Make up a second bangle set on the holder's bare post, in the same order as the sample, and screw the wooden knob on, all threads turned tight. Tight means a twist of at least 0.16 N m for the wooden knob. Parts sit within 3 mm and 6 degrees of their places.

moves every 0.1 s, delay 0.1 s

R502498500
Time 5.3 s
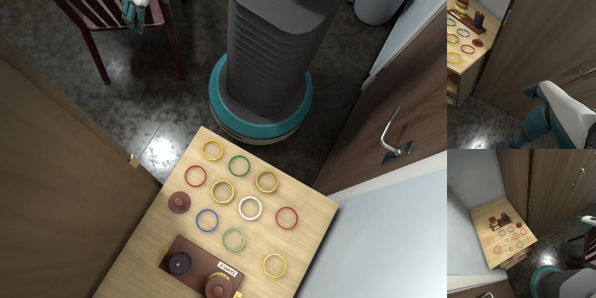C575 R454707400500600500441500419096t515488623i521606624m504606625r487607622l472604602e445713471

Rm500498500
Ri498500500m500481499r500489501l500498501
Ri496500500m500456485r500458494l502476507
Ri495500500m502445462r502437467l506446496
Rm502459456r503450448l507439468
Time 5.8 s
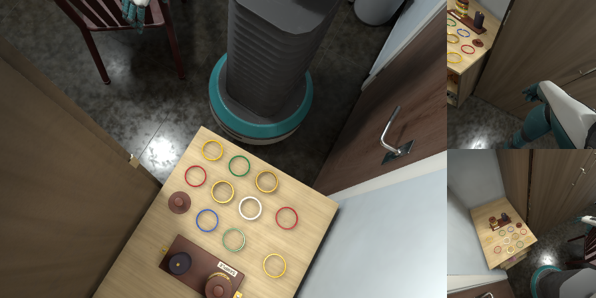C575 R454707400500600500441500419096t515488623i520606624m504594625r487599622l472602603e445713472

Ri498500500m502483469l505462455
Rl501489465
Rm500499494l500500486
Rm500500496r500500495l501500495
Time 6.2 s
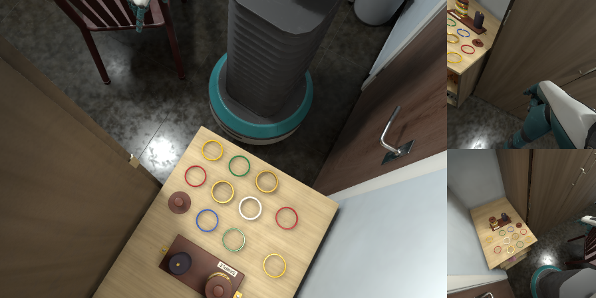C575 R454707400500600500441500419072t515488623i516605624m506544579r490540571l479538566e445713472

Rl501501496 B500500502
Rl500501497 B500500508
B500499517
R501499499 B500498525
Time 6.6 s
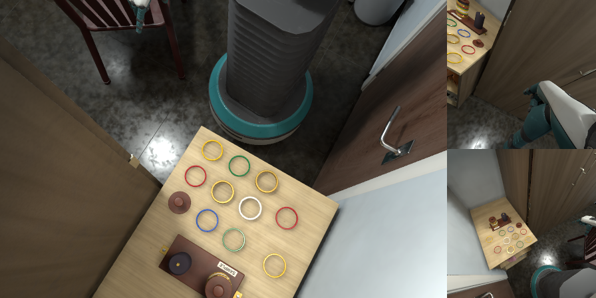C575 R454707400500600500442500418072t515488623i515605624m506544575r490540567l479539560e445713471

B501498533
B501497542
B501497550
B500497557
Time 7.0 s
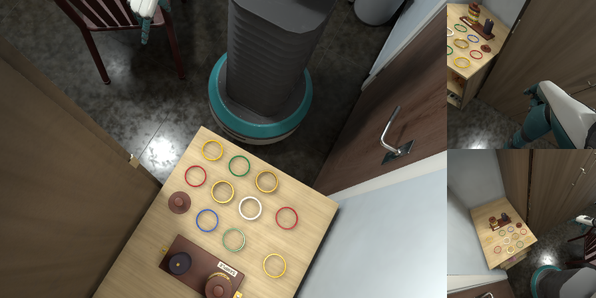C575 R458707391500600500450500414072t515488623i515605624m506544575r490540566l479539559e442713461

B501496563
B501496569
B501496574
B501495579
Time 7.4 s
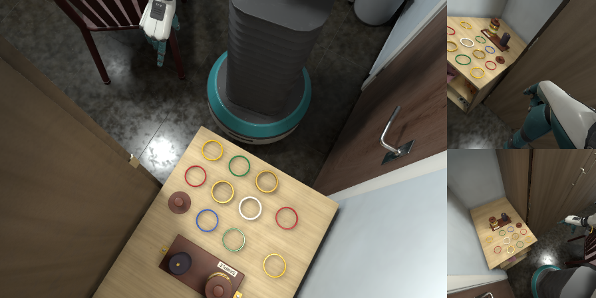C575 R467707375500600500466500406072t515488623i515605624m506544575r490540566l479539559e439713441

B501495580
B501495583
B501495585
B501494588
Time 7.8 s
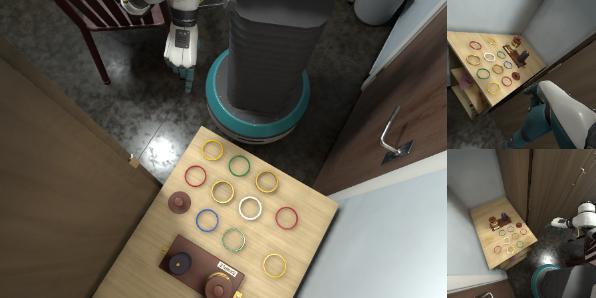C575 R484708357500600500488500401072t515488623i515605624m506544575r490540566l479539559e442713415

B501495587
B502495585
B502495583
B501495583
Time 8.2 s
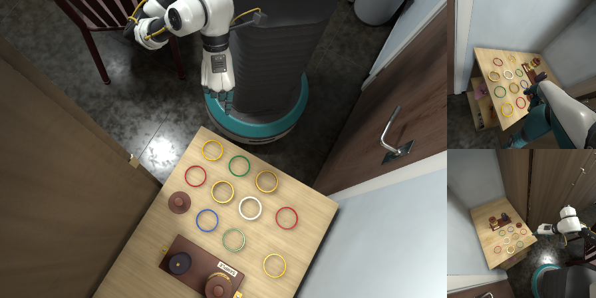C575 R506708343500600500513500401072t515488623i515605624m506544575r490540566l479539559e451713388

B501495578
B501496574
B501496570
B501496564
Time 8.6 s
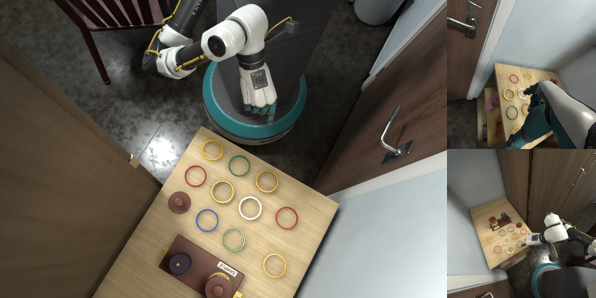C575 R529708335500600500536500407072t515488623i515606624m506544575r490540566l479539559e465713366

B501496557
B500497551
B500498542
B500498535
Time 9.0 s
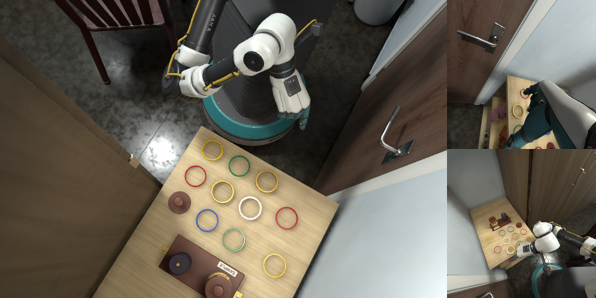C575 R547708332500600500551500414072t515488623i515606624m506544575r490540566l479539559e478713353

B501498526
B500499518
B500500510
hold
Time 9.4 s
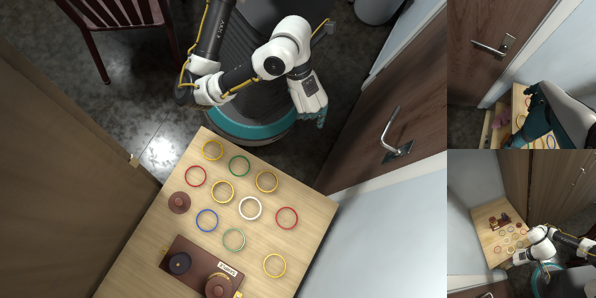C575 R555708332500600500558500419072t515488623i515606624m506544575r490540566l479539559e485713347

hold
hold
hold
R509496504502501494500
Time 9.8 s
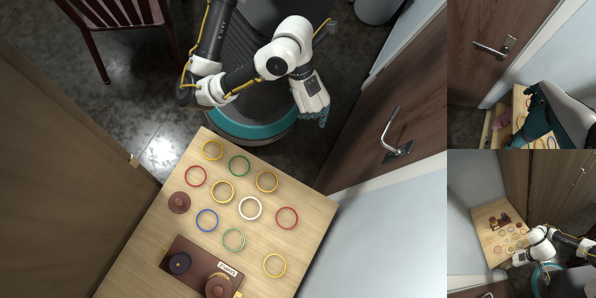C575 R556707333500600500558500419072t515488623i515606624m506544575r490540566l479539559e486713347

R518494507504502488500
R529490511508503480500
R536486515512504474500
R542479519517505468500
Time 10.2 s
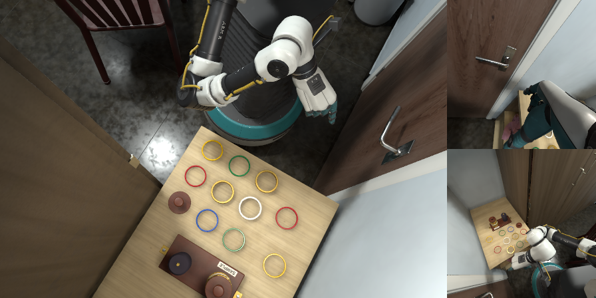C575 R564705335518598507556495417072t515488623i515606624m506544575r490540566l479539559e486714347

R544472523521506465500
R541466524524505464500
R537463524527505464500
R530461522529503466500
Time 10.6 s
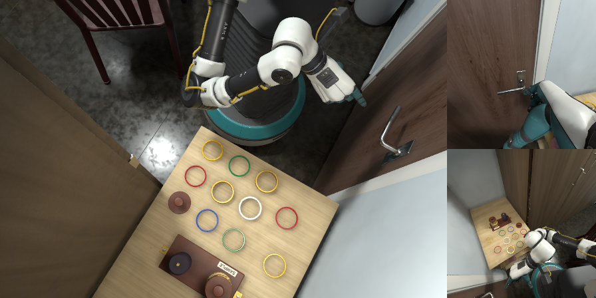C575 R581694344559575529547496412072t515488623i515606624m506544575r490540566l479539559e489718349

R525458521531502467500
R519456518533501469500
R514455516534500470500
R508455512535499472500
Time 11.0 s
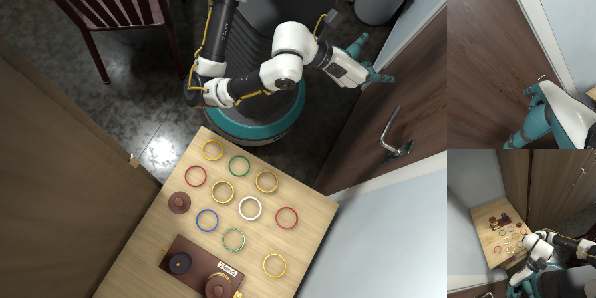C575 R591677352583528548547513412072t515488623i515606624m506544575r490540566l479539559e490722351

R503454509535498472500
R498456505536496474500
R495456502536495474500
R491459498536493475500
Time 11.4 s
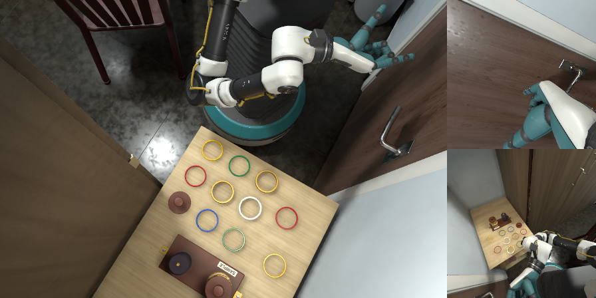C575 R592658355582473551558533426072t515488623i515606624m506544575r490540566l479539559e491725354

R488461495536492475500
R484464491537491476500
R482466488536490477500
R479470484536489476500
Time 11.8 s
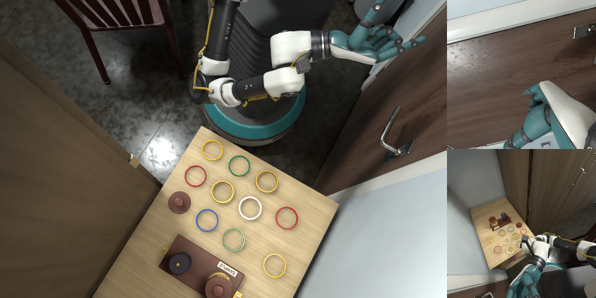C575 R586641351561428534577542451072t515488623i515606624m506544575r490540566l479539559e493728357

R478473481536488476500
R476478478535487476500
R475481477534486476500
R474486474534486475500
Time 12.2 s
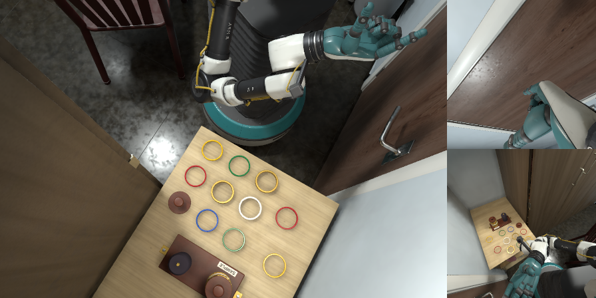C575 R575631342531405501594530484072t515488623i515606624m506544575r490540566l479539559e494731359

R474489473533485475500
R474495471532485474500
R474499471531485474500
R476502474528486475500
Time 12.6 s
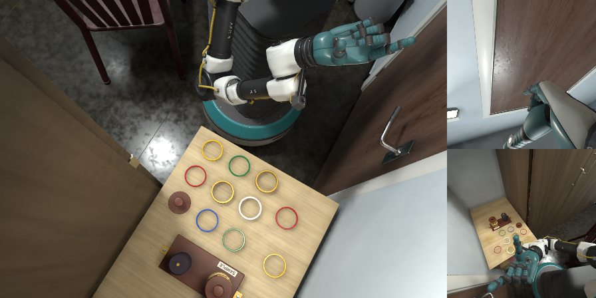C575 R563628328502407462599498510072t515488623i515606624m506544575r490540566l479539559e496735363

R480503478523488478500
R482505479521489480500e500503504
R482508478521489479500e487497500
R479511477522488476500
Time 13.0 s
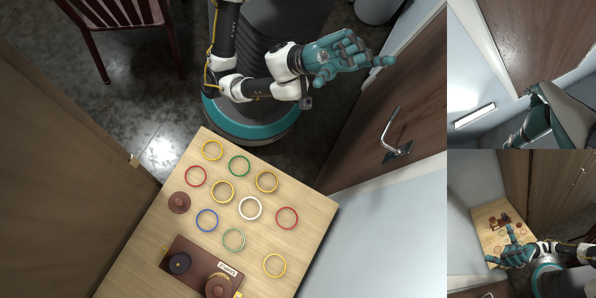C575 R556631319488423437593469520072t515488623i515606624m506544575r490540566l479539559e500738366

R478516475524487472500
R478521473525487470500
R479527472526487467500
R478530473525488466500
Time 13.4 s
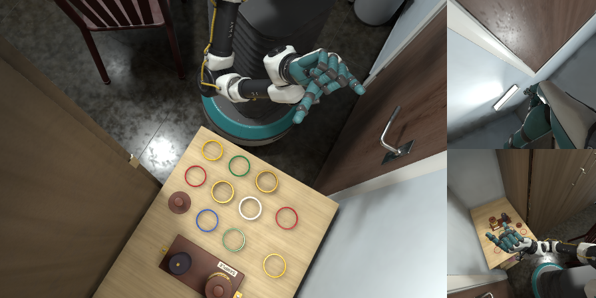C575 R545640306478458412568429517072t515488623i515606624m506544575r490540566l479539559e498739368

R478534474525489464500
R479537475524490464500
R481541478523492463500
R482544481523494462500
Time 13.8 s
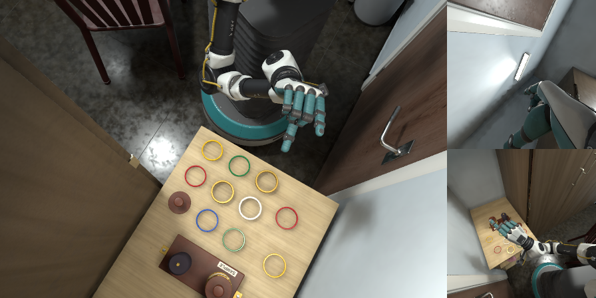C575 R537655295482498402526404497072t515488623i515606624m506544575r490540566l479539559e499741371

R483547484522497461500
R484549487522499461500
R485552490521501461500
R486554494520503461500
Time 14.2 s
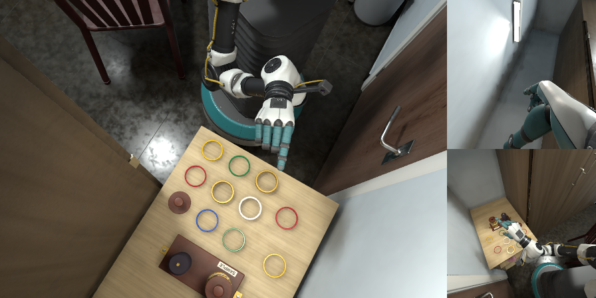C575 R531673289493529405483405473072t515488623i515606624m506544575r490540566l479539559e500743375

R486557498520507461500
R487557502520510461500
R488557507520513462500
R489558512520516464500
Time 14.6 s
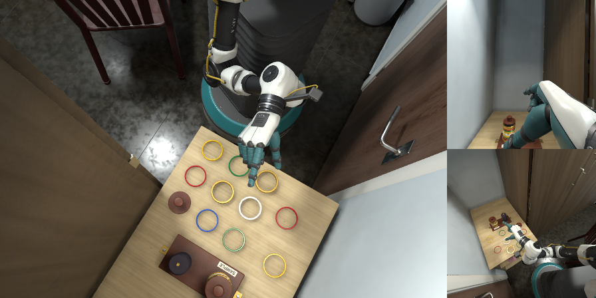C575 R525698288510554417433442454072t515488623i515606624m506544575r490540566l479539559e501746380

R490556516519517467500
R491550517517518472500
R493539516514516478500
R495528514510513484500
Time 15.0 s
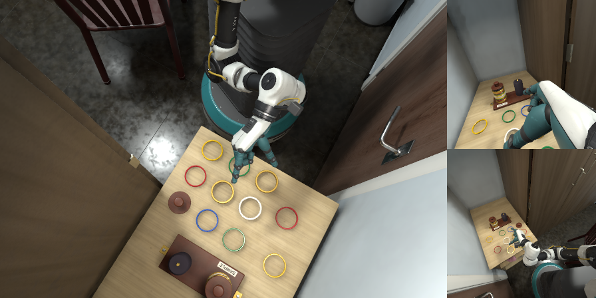C575 R522720294519566427408487464072t515488623i515606624m506544575r490540566l479539559e503748384

R497517510507509491500
R499507506
hold
R501499501500500500500
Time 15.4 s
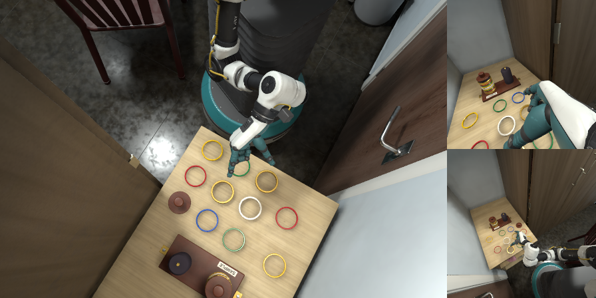C575 R520727297519570431404500473072t515488623i515606624m506544575r490540566l479539559e504748386

hold
R501498501
R500499501t500505501i500496501
R495506499
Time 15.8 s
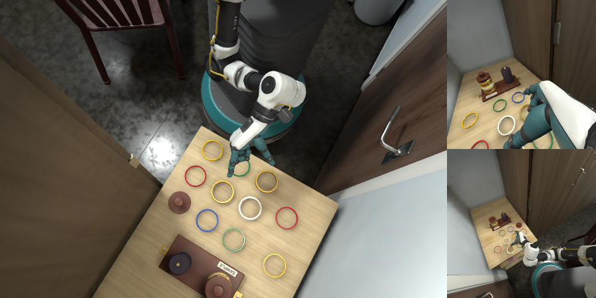C575 R520727297519569431404500473072t515488623i515606624m506544575r490540566l479539559e504748386

R489515496500501500500t500506501i500495501
R481525493501502500500t500506502i500493502m500500499
R475533490501503500500t500516503i500483503m500500497r500501498l500501498
R471539489501503501500t500506501i500494501m500500499r500500499l501500500
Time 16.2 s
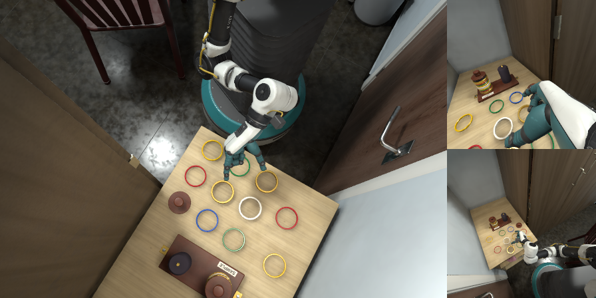C575 R515734295518570431403500475060t515496625i515597626m506544574r490540566l478539559e495747387

R471540489501503501500t500514501i500487501m500500498r500501498l501500498
R473538490501503500500t501522499i501478499m500500497r500500497l500500498
R477536491501503500500t501526498i501475498l500500497
R485529495t500491499i500509499m500500502r500500502l500500502
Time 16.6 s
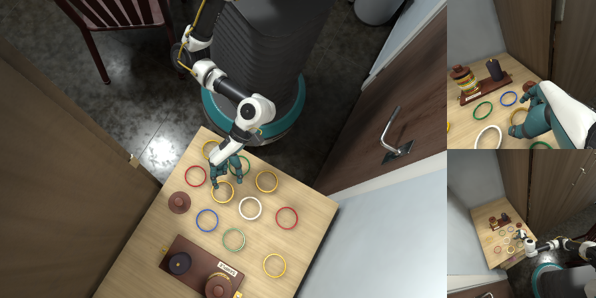C575 R504750290515571431402500479026t516518627i516574627m506544571r490540563l479539557e478742389

R493521498t499478499i499523499m500500502r500500502l500499502
R498510499t499474499i499526499m500500502r500500502l500500502
R500503500m500500502r500500501l500500501
Rt500494499
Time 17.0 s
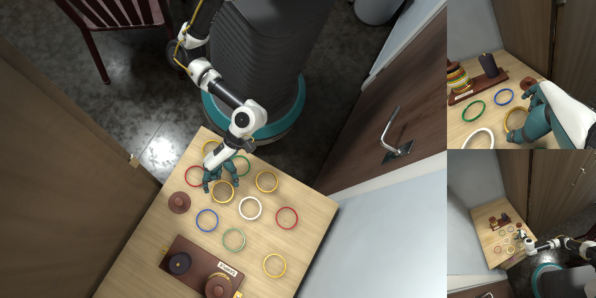C575 R501757289514571431402500480050t515503626i515591626m506544572r490540565l479539559e475741392

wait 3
R501498501
R502497501
R502497501
hold
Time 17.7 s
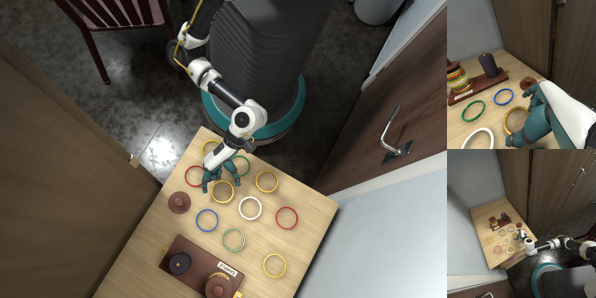C575 R501757289514571431402500480058t515497625i515597626m506544574r490540566l479539559e475741392

hold
R501509500t500504500i500496500
R501519500501500500500t500510501i500491501m500500499
R500522500t500503500i500497500m500499500
R500515500t500513501i500488501m500500499r500500499l500500499
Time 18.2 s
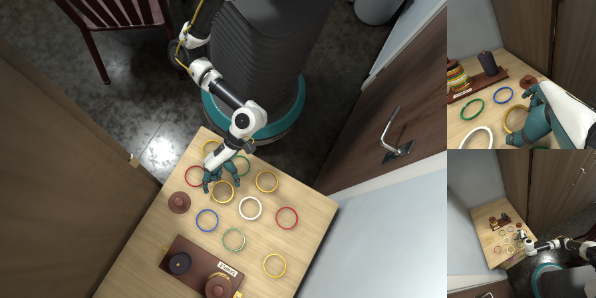C575 R501760289514572432402500480052t515501625i515592626m506544574r490540566l479539559e476742393

R501508501t500497499i500503499m500500501r500500501l501500500
R501502501t500508500i500493500m500500499r500500499l500500499
Rt500494499i500506499m500500501r500500501l500500501
Rt500495499i500504499
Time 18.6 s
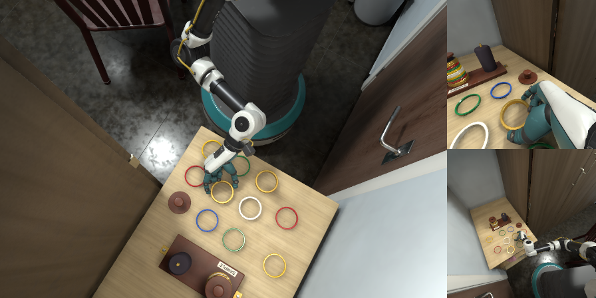C575 R501765289514572432402500480046t515505625i515589626m506544574r490540566l479539559e478744394

Rt500494499i500506499
Rt500498500i500502500
R501499501
R501501501i500499500
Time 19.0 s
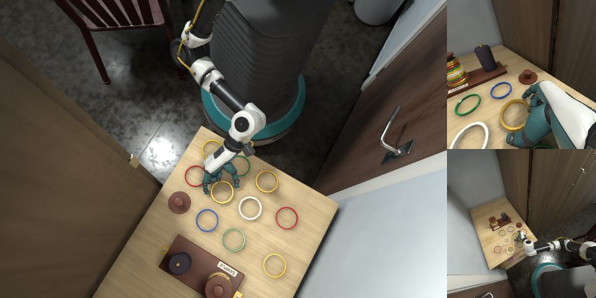C575 R501765289514572432402500480053t515500624i515594625m506544574r490540566l478539560e478743394

R501502501
R500502500
R500502500
R500502501
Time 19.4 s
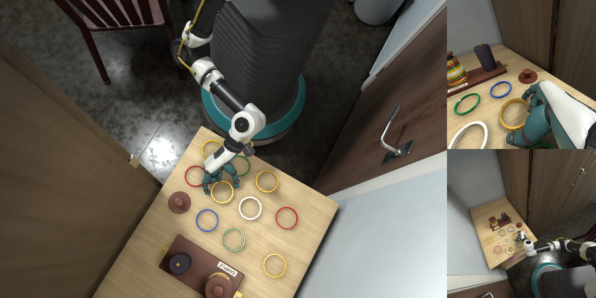C575 R501766289514572432402500480053t515500625i515593625m506544574r490540566l478539560e478744394

R501498501
Rt499501500
R501498500
hold
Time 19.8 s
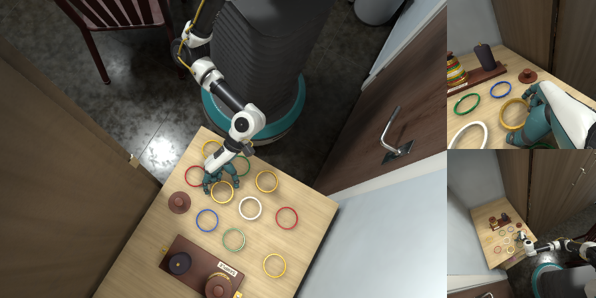C575 R501766289514572432402500480052t515501625i515592625m506544574r490540566l478539560e478744394

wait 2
Rt500508500i500491500
Rt500511500i500488500
Rt500511500i500494500
Rt499500500
Rt499504500i500494500m500500498r500500498l501500498
Rt500504500m500500497r500500497
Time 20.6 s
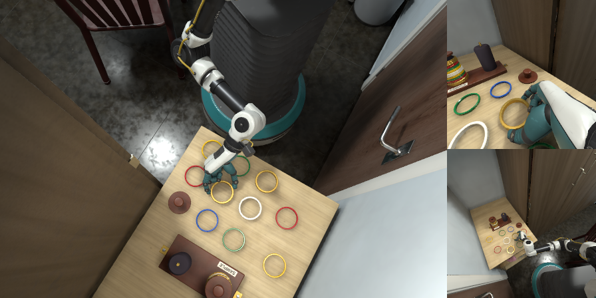C575 R501766289514572432402500480045t516506625i515587625m506544574r490540566l478539560e478744394

Rt500505500i500493500m500500497l501500497
Rt500506500m500500497r500500497
R501498501m500500497r500500497l500500498
R501494501
R500488499m500500497r500501498l500501498
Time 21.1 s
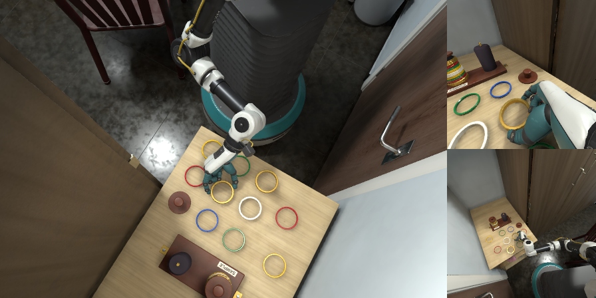C575 R501766289514572432402500480044t515506625i515586625m506544570r491540562l479539556e478744394

R498478494
R494470487499501500500
R487466475500502500500i501493500r499501498l500501499
R480466464500503501500
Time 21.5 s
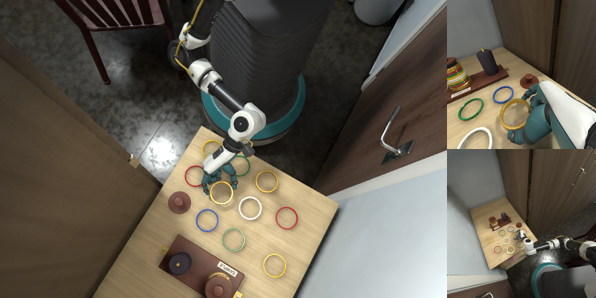C575 R500759287514572432402500480044t515506625i515586625m506544567r491541560l479540554e475741390

R477467458500504501500
R477467458500504500500
R477467459500504500500
R477467459499504500500
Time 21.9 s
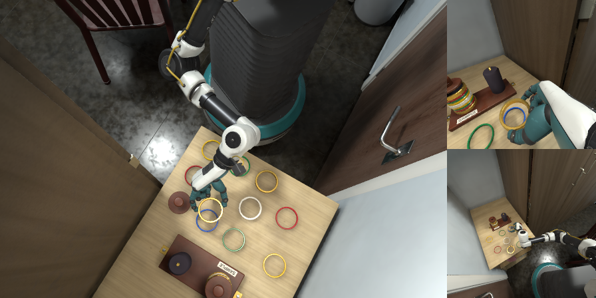C575 R492748272511572431401500484044t515506624i515586625m506544567r490542559l478541553e471732376

R477468458499504500500
R476470457499504500500
R475475455500504501500
R475483456500503501500
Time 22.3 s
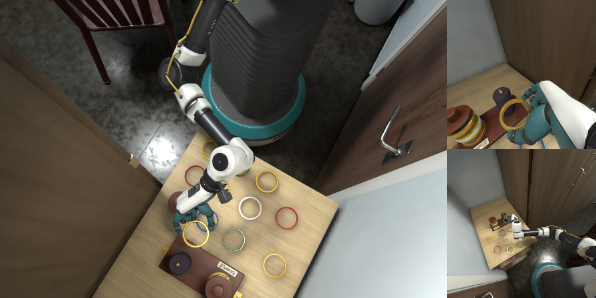C575 R483737258508572431401500489044t515506624i515586625m506544567r490542559l478541553e474725363

R479495461500503501500
R483504470
R491510483
R496510494
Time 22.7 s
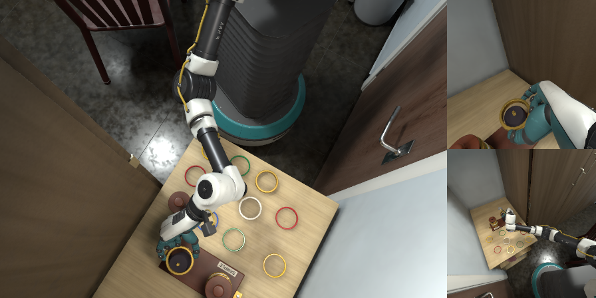C575 R473733240505572431400500493044t515506624i515586625m506544567r490542559l478541553e484720352

R500506501
R501502502499500500500
R501499502
hold
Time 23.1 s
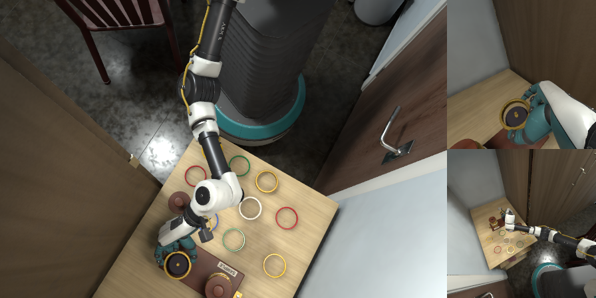C575 R472737238504572430400500493044t515506624i515586625m506544567r490542559l478541553e486720352

hold
hold
R500497502
R499496503
hold
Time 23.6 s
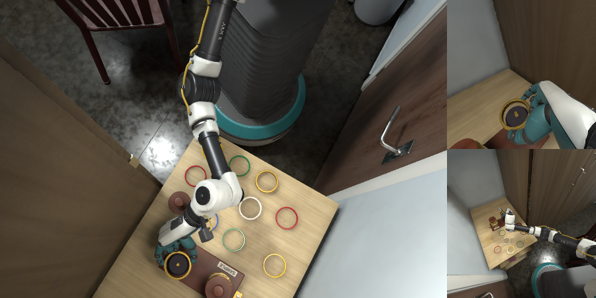C575 R472737238504572430400500493044t515506624i515586625m506544567r490542559l478541553e486721352

hold
hold
R501500501
R501502501
R501506502
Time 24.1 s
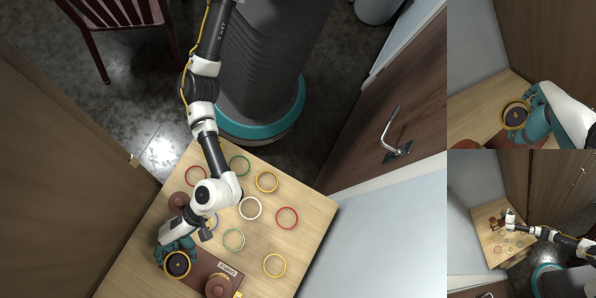C575 R472737238504572430400500493044t515506624i515586625m506544567r490542559l478541553e486720352

R501509502
R501516502
R500523501
R500532502
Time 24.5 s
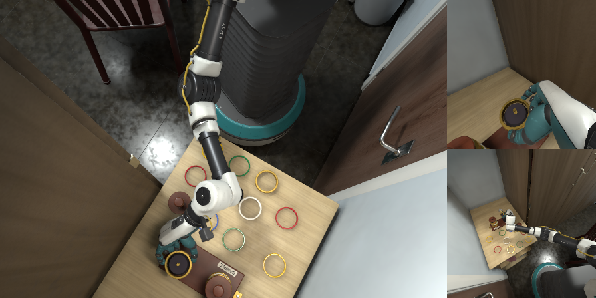C575 R472741238504572430400500493044t515506624i515586625m506544567r490542559l478541553e487722353

R500536502
R501536502
R500530502
R501522502
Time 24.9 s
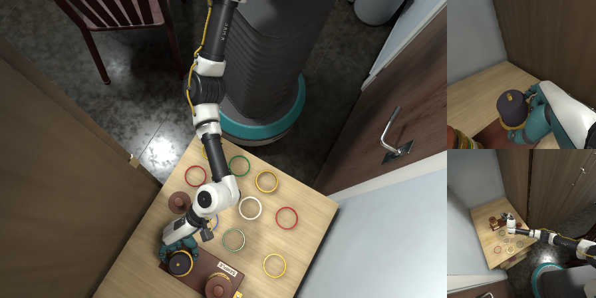C575 R472754238504572430400500493044t515506624i515586625m506544567r490542559l478541553e490725354

R500514502
R500506502
R500501502
hold
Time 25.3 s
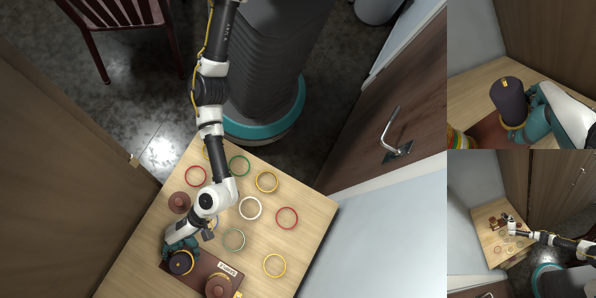C575 R472762238504572430400500493044t515506624i515586625m506544567r490542559l478541553e493726354

hold
Rt500503500i500497500
Rt499500500i500501500
Rt500498500i500502500
Rt500496500i500504500
Rt499492500i500509500m500500502r500500502l500500501
Rt499492500i500507500m500500504r500500503l501498503
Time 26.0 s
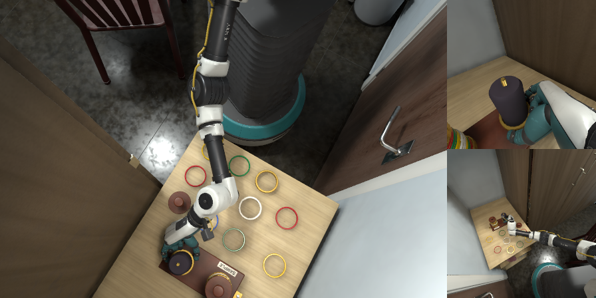C575 R472762238504572430400500493047t516504625i515588625m506544567r490542559l478541553e493726354

Rm500500505r500500504
Rt499497499m500500505l500499504
R501495506t499500500r500500502
R501492515t500501500r500500502l500500502
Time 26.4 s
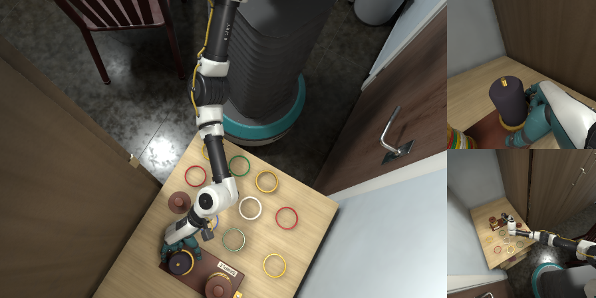C575 R472762238504572430400500493058t515496624i515595625m506543572r490541563l479539557e493726354

R509489526500498500500t500503500
R523490534500495500500i500499500r500500502l501500501
R537492537499491500500r500499501
R546494537499489500500r500499501
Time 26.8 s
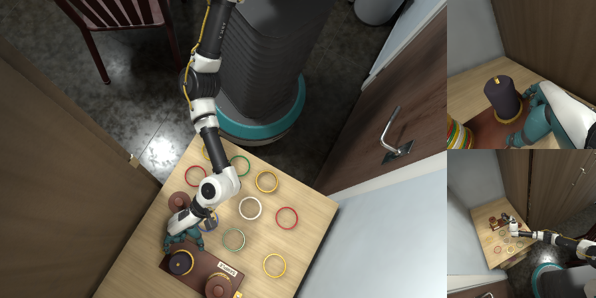C575 R476759246506572430400499491056t515499624i515595625m506544574r490541565l479539559e485730362

R551496535500488499500
R554497533500487499500
R556498529500487499500
R557497525499487500500
